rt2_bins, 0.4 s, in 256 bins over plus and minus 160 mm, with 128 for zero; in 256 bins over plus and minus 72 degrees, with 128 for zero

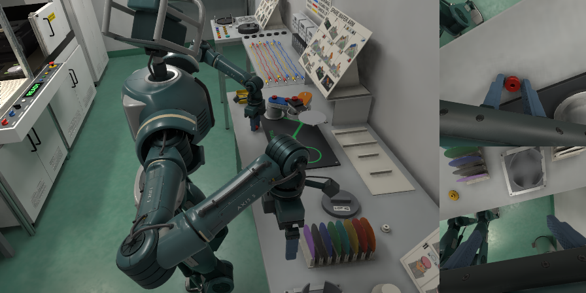R 284 -445 263, 1 0 -100, -1 -100 0, 110. L 355 345 7, 0 -1 -100, 63 78 -1, 30. Base. Camera 157 -886 837, 2 80 -60, 99 -8 -9

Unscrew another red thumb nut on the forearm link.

0 128 128 128 128 128 128 0 128 128 136 128 128 128 177 128 128 128
